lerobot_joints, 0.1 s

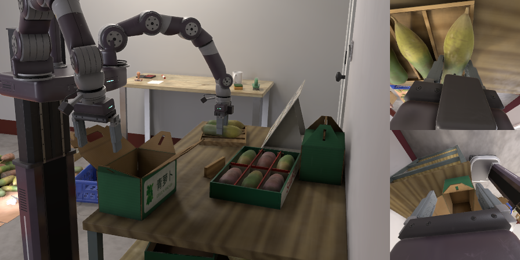R joints 23 37 28 69 11 52 -131, 489 -336 248, -3 17 -98, -98 -18 0, 94. L joints 50 68 17 65 -1 30 -39, 366 552 63, -1 0 -100, 18 -98 0, 52. Torso joints 951. Base. Camera 1285 -1143 599, -51 82 -27, 84 53 2
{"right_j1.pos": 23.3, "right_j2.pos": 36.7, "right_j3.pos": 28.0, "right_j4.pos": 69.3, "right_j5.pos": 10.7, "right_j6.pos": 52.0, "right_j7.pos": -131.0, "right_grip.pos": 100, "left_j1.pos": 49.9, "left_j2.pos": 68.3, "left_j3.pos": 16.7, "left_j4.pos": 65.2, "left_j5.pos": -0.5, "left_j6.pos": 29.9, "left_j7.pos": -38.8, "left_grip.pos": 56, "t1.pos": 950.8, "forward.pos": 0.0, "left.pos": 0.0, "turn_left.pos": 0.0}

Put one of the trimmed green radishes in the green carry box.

{"right_j1.pos": 23.4, "right_j2.pos": 36.8, "right_j3.pos": 28.0, "right_j4.pos": 69.3, "right_j5.pos": 10.7, "right_j6.pos": 52.0, "right_j7.pos": -131.0, "right_grip.pos": 100, "left_j1.pos": 48.4, "left_j2.pos": 58.8, "left_j3.pos": 18.6, "left_j4.pos": 72.9, "left_j5.pos": -0.6, "left_j6.pos": 30.0, "left_j7.pos": -40.8, "left_grip.pos": 50, "t1.pos": 950.9, "forward.pos": 0.0, "left.pos": 0.1, "turn_left.pos": 0.0}
